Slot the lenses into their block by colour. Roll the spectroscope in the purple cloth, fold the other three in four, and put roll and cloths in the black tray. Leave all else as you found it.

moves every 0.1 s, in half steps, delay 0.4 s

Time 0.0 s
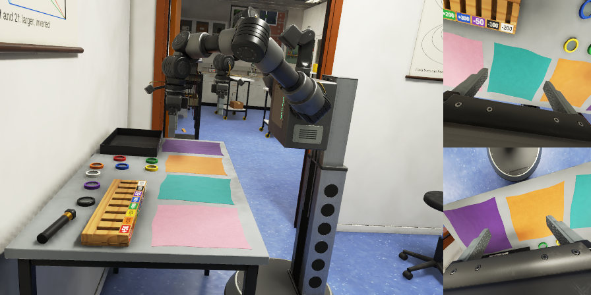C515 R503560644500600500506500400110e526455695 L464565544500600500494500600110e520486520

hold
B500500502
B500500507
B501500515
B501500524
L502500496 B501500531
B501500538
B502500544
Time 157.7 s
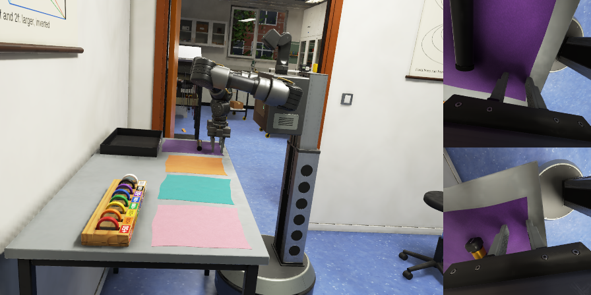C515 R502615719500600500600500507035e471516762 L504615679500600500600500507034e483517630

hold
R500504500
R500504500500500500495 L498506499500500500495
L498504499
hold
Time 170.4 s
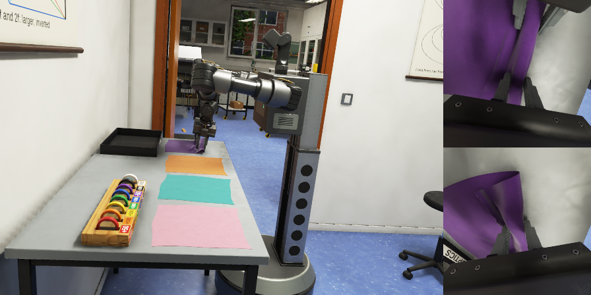C515 R482613708489597477599513505028e472518775 L483613684487597522599512505026e484521614

hold
R500494500500500496500 L501494498500500496500e502488501
R498488499499500491500 L500488500499500491500
R498482499500500485500 L500482500500500485505
R500480500500500480500 L500478500502500481500
R500478500501500477500 L500478500501500477500
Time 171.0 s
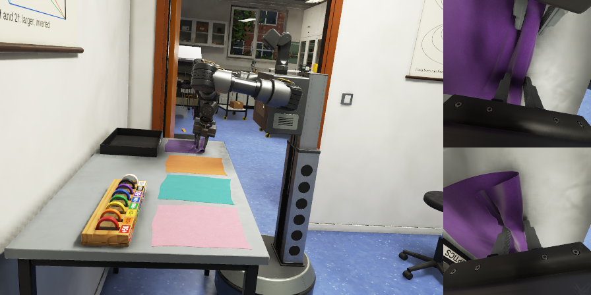C515 R482613708489597477599512505027e472518775 L483613684487597522599512505026e484521614

R500480500501500477500 L500480500502500475500
R500482500501500477500 L500482500502500475500
R502486501502500475500 L500484500501500477500
R502488501502500475500 L502486501501500477500
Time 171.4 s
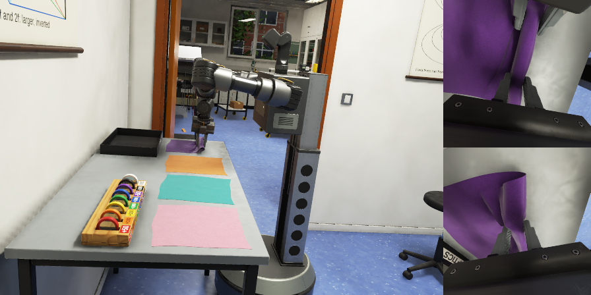C515 R482610708499597477600502505027e472517779 L483610684497597522600502505026e485518612

R502486501502500475500 L502488501502500475500
R500486500501500477500 L500488500502500475500
R500488500501500477500 L501488498502500475500
R502490501502500475500 L503490499502500475500
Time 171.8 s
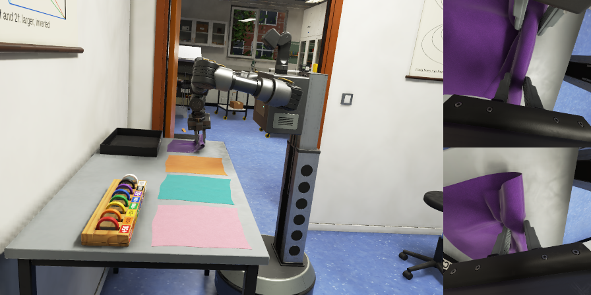C515 R482606708517596478598483505027e473516780 L483606684515596523599484505026e485518611

R502492501502500475500e497502486 L503494499500500474500
R500496500502500475500 L503496499500500474500
R500496500501500477500 L502496501501500477500
R502496501501500477500 L502496501501502477500
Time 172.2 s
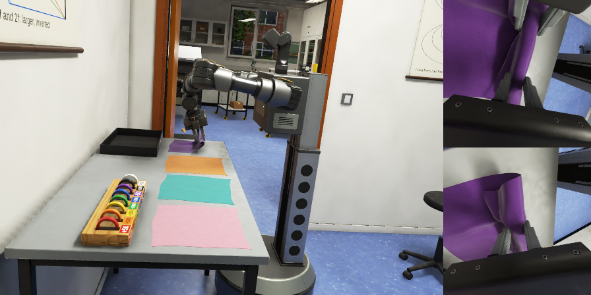C515 R482603708535591479594466505026e472518780 L483603684532591525594466505026e485519612

R502496501501500477505 L502496501502502475500
R502498501501500477500 L501496498501500477500
R500498500502500479500 L501496498500500478500
R500496500502500486500 L501498498501500483500
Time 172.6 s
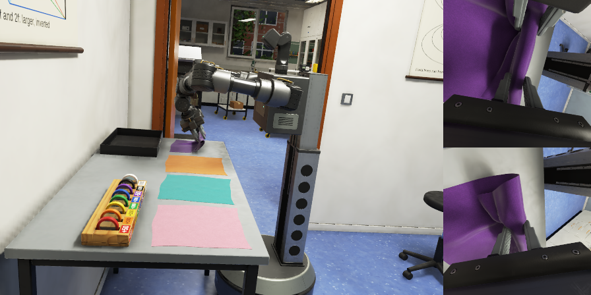C515 R482602708552583480585448505026e471519776 L483602684549584526586449505025e484521616

R502498501502500490500 L502498501500500489500
R502498501501500494500 L502498501501500494500
L502498501499500497500
hold
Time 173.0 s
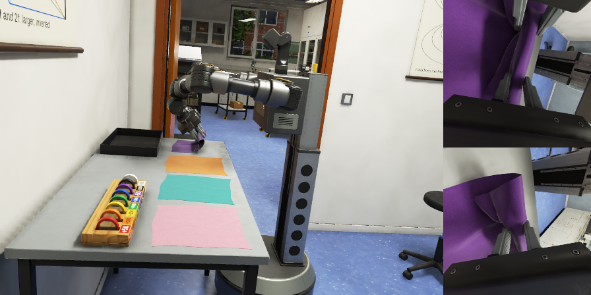C515 R482601708565573480575434504026e471522771 L483601684562574526576435504025e482523623

hold
hold
R497504501 L498504499
R497508501 L496508498501500498500
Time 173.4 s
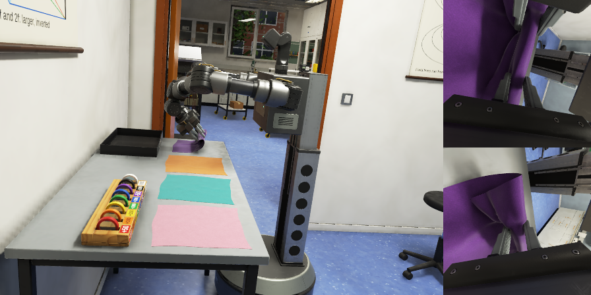C515 R482601708569570481571430504026e470523769 L484601684566570526572431504025e482524625

R496512500501498498500 L496512498500500496500
R493514501 L494514498
R493518501501500498500 L493518497499500497500
R493520501 L493520497
R492520503 L494520499
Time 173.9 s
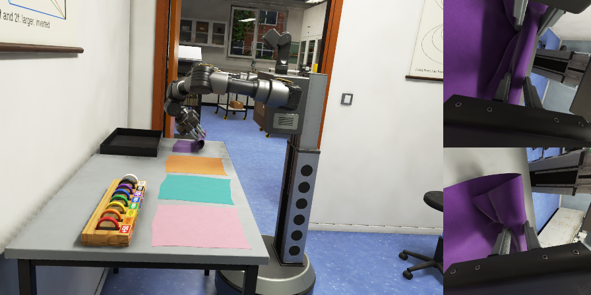C515 R482602708569570481571430504026e470524769 L483602684567570526572430504025e482525626

R493520501501498503500 L494520499
R495518502501498507500 L494518498499500506500
R495516502499500513500 L494516498499500513500
R496510500498500519500 L497512497497500516500
